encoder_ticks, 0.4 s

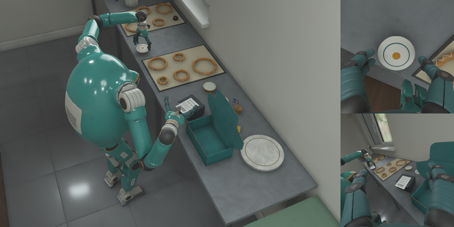R joints 0 33 94 134 -51 97 -95, 192 -402 311, 80 59 -11, 56 -80 -20, 126, tips 0 -75 146, 12 74 147, -12 74 147. L joints 58 70 -40 94 -100 95 -42, 484 368 48, 0 1 -100, 27 -96 -1, 96, tips 0 56 146, 12 -57 147, -12 -58 147. Torso joints 471. Base. Camera -563 -1277 1548, 41 52 -75, 79 -61 1
2044,2418,3114,3571,1465,3151,968,126,0,-75,146,12,74,147,-12,74,147,2709,2847,1588,3117,914,3128,1573,96,0,56,146,12,-57,147,-12,-58,147,471,0,0,2048

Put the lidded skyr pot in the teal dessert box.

2044,2417,3113,3571,1463,3152,968,126,0,-75,146,12,74,147,-12,74,147,2636,2912,1616,3267,822,3017,1658,117,0,67,145,12,-65,147,-12,-66,146,472,0,0,2048
